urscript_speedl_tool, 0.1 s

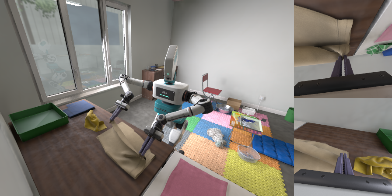R -271 585 850, -51 57 -65, -79 0 61, 3. L -10 627 554, -53 52 -68, 79 1 -61, 9. Base. Camera 1478, 1 41 91, 100 -3 0

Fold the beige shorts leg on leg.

speedl(in_tool([-0.096, 0.000, -0.023, -0.01, -0.04, -0.01]), a=5) # right
rq_move(255) # right
speedl(in_tool([0.048, -0.004, -0.017, 0.00, -0.04, 0.02]), a=5) # left
rq_move(245) # left
set_base([0.000, 0.000, 0.00])
